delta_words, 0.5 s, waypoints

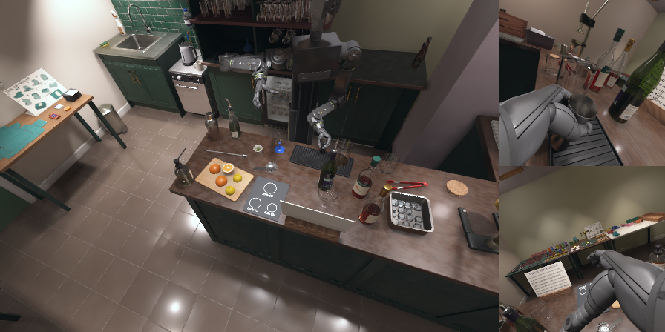R 25 706 950, 60 49 -63, -72 0 -69, 81, tips 13 -28 93, 18 105 93, 3 106 94, -11 107 91, -24 100 76. L 325 1054 932, -35 49 -80, -92 0 40, 5, tips 12 -28 104, 19 -47 105, 5 -43 103, -8 -34 48, -18 -34 43. Base. Camera 1141, -8 79 61, 99 10 0

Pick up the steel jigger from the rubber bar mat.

R right 53 down 110 near 45 tipnear 5 ccw 1 tipright 4t500505503i500495504m500496503r500496504l501499501 L right 21 up 26 away 48 cw 16 close 5t502491498i499506498m500502499r499499500l500499500 B500500500
